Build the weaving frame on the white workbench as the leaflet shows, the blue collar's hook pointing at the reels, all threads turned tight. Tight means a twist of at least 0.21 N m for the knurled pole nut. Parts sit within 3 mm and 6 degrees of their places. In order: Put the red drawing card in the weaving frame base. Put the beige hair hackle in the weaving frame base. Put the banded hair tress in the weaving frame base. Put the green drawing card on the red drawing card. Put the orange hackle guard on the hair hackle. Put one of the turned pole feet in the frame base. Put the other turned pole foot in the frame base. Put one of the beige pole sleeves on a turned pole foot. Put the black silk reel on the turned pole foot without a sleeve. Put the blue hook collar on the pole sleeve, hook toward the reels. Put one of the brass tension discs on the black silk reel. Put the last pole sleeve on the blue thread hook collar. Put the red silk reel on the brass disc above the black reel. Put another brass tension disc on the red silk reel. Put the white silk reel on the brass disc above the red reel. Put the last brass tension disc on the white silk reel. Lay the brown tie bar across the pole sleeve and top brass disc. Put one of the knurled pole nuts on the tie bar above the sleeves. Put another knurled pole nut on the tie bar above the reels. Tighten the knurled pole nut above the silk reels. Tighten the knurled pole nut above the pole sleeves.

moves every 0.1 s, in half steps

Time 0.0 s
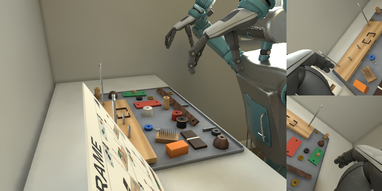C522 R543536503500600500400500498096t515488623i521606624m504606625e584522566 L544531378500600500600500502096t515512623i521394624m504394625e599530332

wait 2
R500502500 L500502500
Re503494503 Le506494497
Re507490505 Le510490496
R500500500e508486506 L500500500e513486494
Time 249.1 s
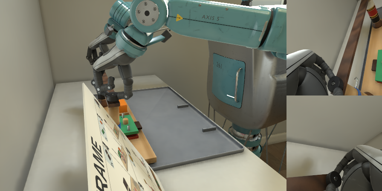C522 R457548448500600500415500552013t517527606i517566608m507544566e509499502 L481547366499600499589500454012t518472607i518434608m506457565e571510342

R500500500500554500500 L499500501500554500500e469506522
R500500500500528500500
Rm500501499 L500500500499508499500m500499499
hold
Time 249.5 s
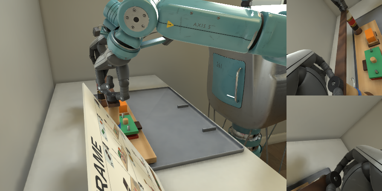C522 R457548448499600500430499572013t517527606i517566608m507544564e512501494 L481547366499600499575500434012t518472607i518434608m506456564e567511345

hold
R500500500499486499500t501506498i501493497 L500500500500486500500t500494497i501507497
R500498500499468499500t500502499i500498499 L500500500500468500500t500498499i500502499
R500500500499444499500t500499500i500501500 L500500500500444500500t500501500i500499500
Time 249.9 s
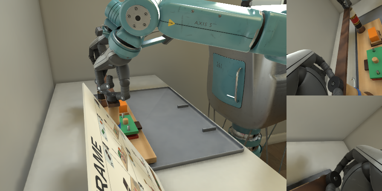C522 R457548448500600500423500564013t517527607i517566608m507545563e510500497 L481547366500600499581500442013t517473607i518434608m506456563e569510344

R499500499500424500500t499498500e487482584 L501500499500424500500
R499500501500410500500t499497500i500502500 L501500501501410501500t500502500i500498500
R499500501500404500500t499497500i500502500 L501500501501404501500t500503500i500498500
R500500500499398499500 L500500500501398501500i500498500e489464515
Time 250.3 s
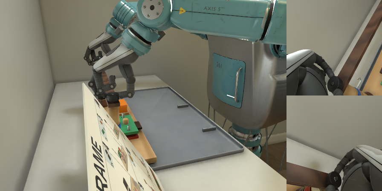C522 R457548448499600500400499510017t517524607i517568608m507545563e508498515 L481547366500600499600500497016t517475607i518431608m506456563e574505341

R500500500500392497500i500502500m500499503 L500500500501390501500
R499500501499390499500m500499506 L500498500500388503500m500501503
R497500500499394499500t501501500 L499500501499392501500i499500500m500500506e442474558
R497502500499398499500m500500506 L499500501500398500500m500502507
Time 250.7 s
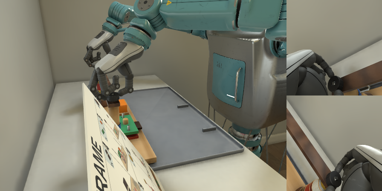C522 R457548448500600501422501438019t516523607i517570608m507544568e507504529 L481547366500600499574501567018t517476607i518430608m506456566e566499349

R499500499500402500500m500500506 L501500501500400500500m500500506
R499502501499404501500 L501502501500404500500m500500505
R499500499499414501500 L500500503500416500500m500499504e447502572
R499502499500430500500 L500500503500432500500
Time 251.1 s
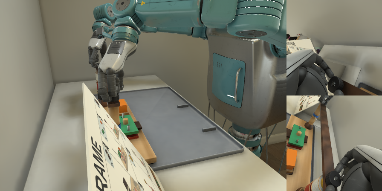C522 R457548448500600500476500403018t517524607i517570608m507544574e505512525 L481547367500600499516501599018t517477607i517430608m506457573e554499364

R501500499500458500500 L501500501500458500500
hold
hold
R500500500501500501500 L500500500500500500500
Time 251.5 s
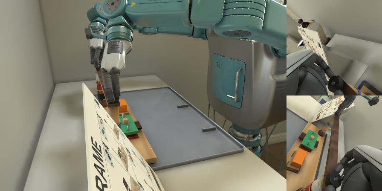C522 R457548448500600500495500400018t517524607i517570608m507544574e505513521 L482547367500600499498501600018t517477607i517430608m506456574e550499369

hold
hold
R500500500500514500500t500504500i500495500e501490513 L500500500500514500500t500494500i501505500
R500500500500530500500 L501500499500530500500
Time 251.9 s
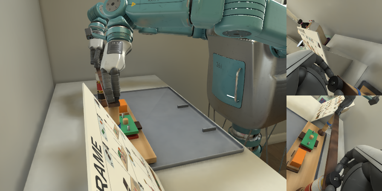C522 R457548448500600500492500400017t517525607i517569608m507544574e505512521 L481547367500600499501501600017t517476607i517431608m506456574e551499368

R501498501500554500500t500504500i500495500 L500498497500556500500i501505500
R501500501500576500500t500499499i500499499 L499500499500576500500t499501499i500502499
R501500501500590500500t501502499i501496498m500500499 L499500499500590500500t500498498i501505497m500500498e559494428
R500500500499596499500t501505497i501493496m500500497e509452513 L500500500500594500500t500494497i501508496m500500497
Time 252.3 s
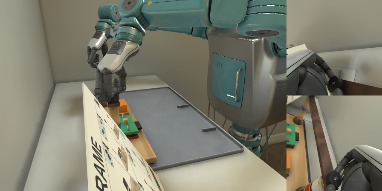C522 R457548448500600501446501416015t517526606i517567608m507544574e506508530 L481547366500600499548501588014t517474607i517434608m506456574e560498356

R500500500497600500500t501508497i501491496 L500500500500600500500t500492497i501508496m500500497
R501498501499606501500i501492497m500500497 L500500500501606499500t500491497i501509497m500500497
R501498501500608500500t501508498i502491497m500500497 L500500500501608499500m500500497
R501498501500608500500m500500497 L500500500500604500500t501491497m500500497e540526464
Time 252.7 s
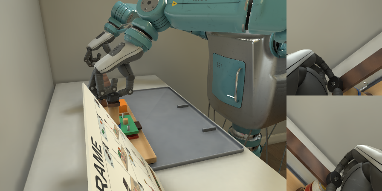C522 R457548448500600501404500473013t517527606i517566608m507544570e507499523 L481547366500600499595500533013t517473607i517434608m506456570e571502344

R500498500499604501500m500500497 L500500500500600500500m500500497
R500500500499600501500i501491496m500500497e508494404 L500500500500598500500
R500500500500596500500 L500500500500598500500m500500497
R500500500500586500500t501508497m500500497 L499500501500586500500
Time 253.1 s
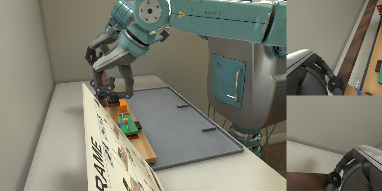C522 R457548448500600500410500543013t517527607i518566608m507544566e509498505 L481547366500600499593500464012t518473607i517434608m506456566e573508342

R501500501500572500500 L499500501499572499500m500500497
R501500501499544501500 L500500500499546499500
R503500500500518500500m500501498 L500500500500520500500
Lm500499499
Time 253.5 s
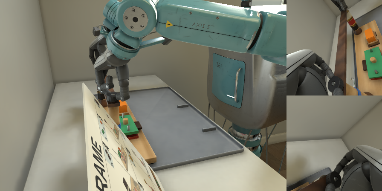C522 R457548448500600500430500571013t518527607i518566608m507544564e512500494 L481547366500600499575500434013t518473607i517434608m506456564e567511345

hold
R500500500
hold
hold
R500500500500486500500t500505498i501495498e498490518 L500500500500486500500t500495498i501506498
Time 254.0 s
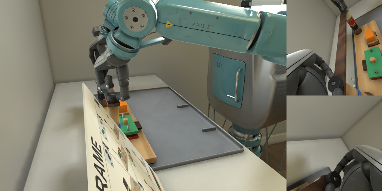C522 R457548448500600500430500571014t518527607i518566608m507545563e512501493 L481547366500600499576500435013t518473607i517434608m506455563e567511345

R500500500500468500500t500501500i500499500 L500500500500470500500t500499500i500501500
R500500500500444500500t500499500i500501500 L501500499500444500500t500501500i500499500e532480479
R500500500500424500500t500498500i500502500 L501500499500424500500t500502500i500498500
R499500501499410499500t499497500i500502499 L503500500501410501500t500503500i500498500
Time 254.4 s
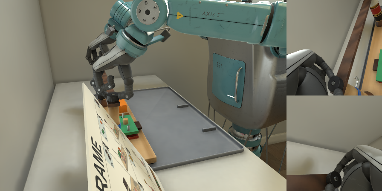C522 R457548448500600501406500535016t518525607i517568608m507545563e509498505 L481547366500600499596499472016t518474607i517432608m506455563e573507342

R499500501499404499500t499497500i500502500e489500596 L501500501501404501500t500503500i500498499
R500500500499400499500i500502500 L500500500501400501500
R500498500497394500500m500499502 L499500501501394501500i499498500
R497500500497394500500t500501500m500499505e498526572 L499500501500392503500m500501503e457470544
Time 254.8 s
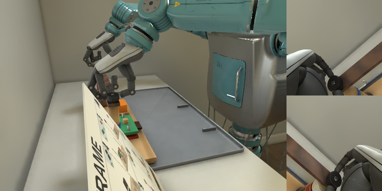C522 R457548448500600500407500463019t518523607i517570608m507544564e507500524 L482548366500600500590500543019t518477607i517430608m506455563e571501344

R497500500500396500500m500498507 L499498501499394501500t500499500i500499500m500501504
R499500499500398500500t499501500m500499507 L500498500500396500500m500500506
R497500500500400500500m500500506 L500498500501400501500t499499499m500500506e438490569
R497502500500404500500 L501500501500402500500i500501500m500500506
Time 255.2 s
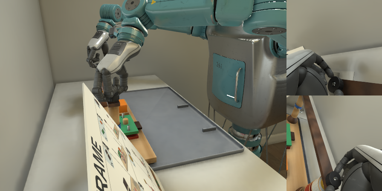C522 R457548448500600501454501411018t517524607i517570608m507543572e506507530 L481547366499600500540501592018t517476607i517430608m506456570e560497356

R499500499500414500500m500500503 L500500503500414500500m500501505
R501500499499428501500 L500502503500430500500m500500503
R501500499499454501500 L501502501500456500500
R501502499500480500500
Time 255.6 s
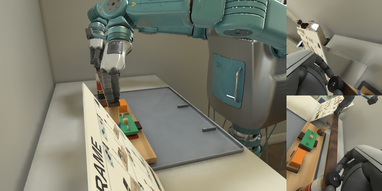C522 R457548448500600499495499400018t517524607i517570608m507543574e505512522 L482547367500600499498501600017t517476606i517431608m506456574e551499368

hold
R500500500 L500500500500500500500
hold
R499500501500506500500t501504500i500495500 L500500500500506500500t501496500i501505500
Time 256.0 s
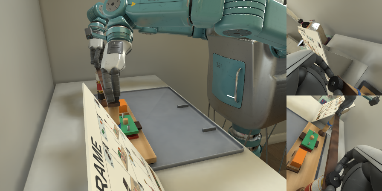C522 R457548448500600500495500400018t517524607i517570608m507543574e505512521 L482547367500600499498501600017t517476606i517431608m506456574e550499369

R500500500500518500500t501505500 L500500500500518500500
R500500500500536500500i500494500e504484534 L500500497500536500500t501496500i501505500e523486469
R500500500501562501500t500499499i500499499 L500500500500562500500t500501500i500501499
R501500501500572500500t500503498i501496498m500500498 L500500500499572499500t500498499i501504498m500500499
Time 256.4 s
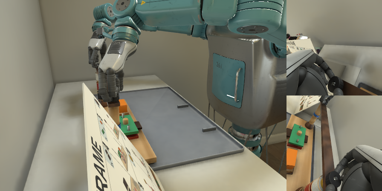C522 R457548448500600500470500405014t517526607i517566609m507543574e506509526 L482547366499600499523501597014t518474607i518433608m506456574e555497362

R501500501499560501500t500506497i501493496m500500497 L500500500500558500500t500494497i501507496m500500497
R499500501497542500500t501508497i501492496m500500497 L499500501500542500500t500492497i501509496
R499498501499534499500t501508498i501492497m500500497 L499500501500534500500i501508497m500500497
R499498501500532500500t501506498i501493497m500500497 L500498500500532500500t500492498i501509497m500500497
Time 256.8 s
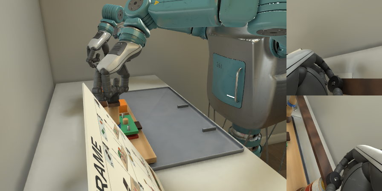C522 R457548448500600500437500422013t517527606i517566608m507543570e507506530 L482548366500600499557501582013t517473606i517434607m506456570e561498354

R499498501500532500500t501505499i501494498m500500497 L500498500500532500500m500500497e519498480
R499500501500532500500t500504499i501495498m500500497 L500500500500532500500m500500497
R499500501500540500500m500500497 L500500500500538500500
R501500501500566500500m500500497e504470478 L500502500501564499500t501492497i502509496m500500497
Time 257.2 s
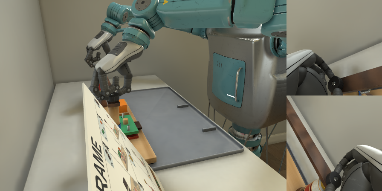C522 R457548448500600500419500442013t518527607i518566608m507543567e507503529 L481547366500600499577501564013t517473607i517434608m506456567e566498350

R501500501500592500500t500505498m500500497 L499502501500592497500
R501500501499604499500t500504498 L500502500499604499500e540524461
R500500500499604499500m500501498 L500500500500604500500m500499497
R500500500500602500500t501505498i501494497e509484406 L499500501500600500500
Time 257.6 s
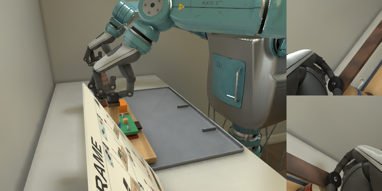C522 R457548448501600500400501510013t517527607i518566608m507544564e508497517 L481547366500600499600500497013t517473607i518434608m506456564e574503342

R500500500501600501500t500504498i500495498 L499500501500598500500
R500500500499592501500t500505498i501494498m500501499 L499500501500594500500
R501500501499578501500t500504498i501495498 L500500503500580500500
R501500501500558500500t500505498i501494497 L500500503499560501500
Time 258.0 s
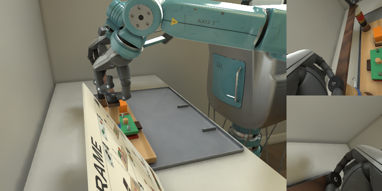C522 R457548448500600500421500561014t517527607i518566608m507545563e511498498 L481547366500600500584500445013t517473607i518434608m506455563e570509343

R501500501500530500500i501494498 L501500501499532501500
R500500500500510500500t500503498i500495498
Rt501504498
Rt501505498i501494497
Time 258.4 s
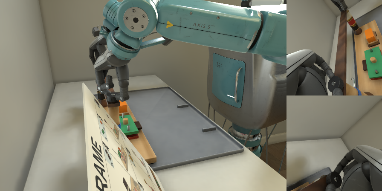C522 R457548448500600500430500572014t517527607i517566608m507545563e512499493 L481547366499600500575500434013t517473607i518434608m506455563e568511345

R501500501500498500500t501503499i501496499 Lt501493497i501508497
R501500501500488500500t500501499i500498499 L501500501500490500500t500497499i500503499
R500500500500474500500t499500500i499500500 L500500500500476500500t500501500i500499500e515488489
R500500500500450500500t499499500i500501500 L500500500500450500500
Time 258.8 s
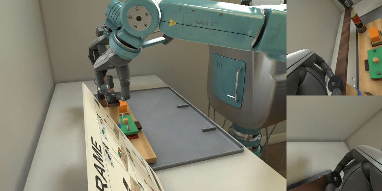C522 R457548448500600500422500562015t518527607i517567608m507545563e511499496 L481547366500600499583500444014t517473607i518433608m506455563e569510344

R499500501500428500500t499498500i500502500e486482580 L501500499500426500500t500502500i500498500
R499500501499412499500t499497500i500502499 L503500500500412500500t500503500i500498500
R500498500499406499500t499497500 L501500501500406500500t500503500i500498500
R500500500500402500500i500501500e492508593 L500500500501400501500
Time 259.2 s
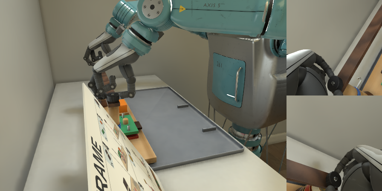C522 R457548448500600500400500504019t517523607i517569608m507545563e508497514 L482548366501600499600499502018t517477607i518431608m506455563e574503342

R500502500500396500500t500500499i500501500m500499505 L499500501500394503500
R499500501499394499500t501501500m500498507e498524575 L500498500500392503500t500499500m500501505e458468540
R497500500499396499500m500499508 L499498501500396503500m500502507
R497500500499402499500t500501500m500500506 L500498500501400501500i499500500m500502508e442478561
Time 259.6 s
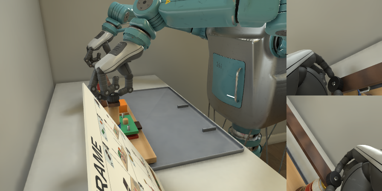C522 R457548448500600501423501436018t517524607i517570608m507543570e507501528 L481547366499600499572501569017t517476607i518431608m506457568e567498349

R497500500499404499500m500500505 L500502500500402500500m500500506
R497500500499404501500 L500500500500402500500m500499504
R499500499499410501500 L500500503500410500500m500499503
R499500499500422500500 L500500503500424500500e454504568
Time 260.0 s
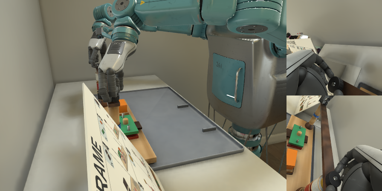C522 R457548448500600500471500404017t517524606i517570608m507543574e506510527 L481547366500600499521501598017t517476607i517431608m506456573e555497363

R501500499500446500500 L501500501500448500500
R501502499500472500500 L501500501500474500500
R500500500501492501500
R500500500
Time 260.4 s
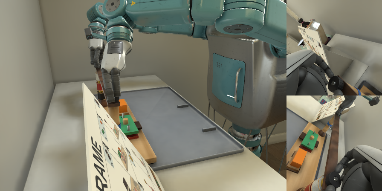C522 R457548448500600500495500400017t517524606i517570608m507543574e505512520 L482547367500600499497501600017t517476607i517431608m506456574e551497369

hold
R500500500500502500500t500502500i500497500 L500500500500504500500t500497500i500503500
R500500500500514500500t501505500i501495500 L499500499500514500500t501495500i501505500
R500500500500530500500 L499500499500530500500i501506500
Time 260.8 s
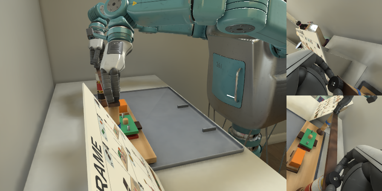C522 R457548448500600500489500401014t517526606i518567608m507543574e505512522 L481547367500600499504501600013t517473607i517433608m506456574e551497368

R500500503500554500500t500499500i500495500 L500500500500554500500t500499499i500501499
R501500501500576500500t500501499i500498499 L500500500500576500500t500499499i501503498
R501500501500590500500t501505498i501495497m500500497 L500500497500590500500t500495497i501506496m500500497
R501500501500596500500t501509497i501492496 L500500497500596500500t500493497i502509496e560500429
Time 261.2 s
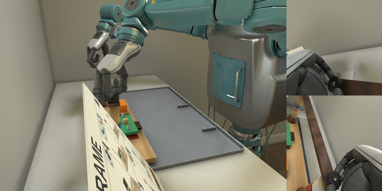C522 R457548448500600501439501421013t517527606i518566608m507543573e506507530 L481548366500600499555501583013t518473606i518434607m506456572e560497356

R500500500500600500500m500500497 L500500500500600500500m500500497
R500500500500606500500t501508497i501491496m500500497 L500500500501604499500t500491497i501509497m500500497
R500500500499608501500m500500497 L500500500501606499500m500500497e552524450
R500500500500606503500m500500497 L500500500500604500500m500500497
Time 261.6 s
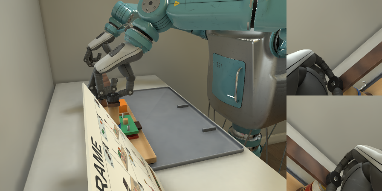C522 R457548448500600500402500482013t517527606i517566608m507543569e507500524 L481548366500600499597500524012t518473607i517434608m506456569e572500344

R500500500501604501500m500500497 L500500500500602500500m500500497
R500500500500602500500 L499500499500600500500
R500500500500598500500m500500497 L497500500501596499500m500500497
R500500500500586500500 L497500500501586499500
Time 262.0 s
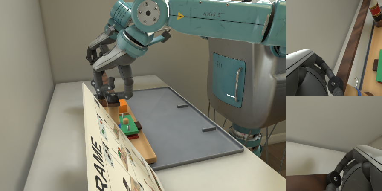C522 R457548448500600499413500550013t517527606i517566608m507543566e509499506 L481547366500600499590500457012t518473607i517434608m506456565e573507342

R500500500501572499500 L499500501501572499500m500500497
R500500500501546499500m500501498 L500500500500544500500
L500500500500518500500
R500500500500504500500 Lm500499499
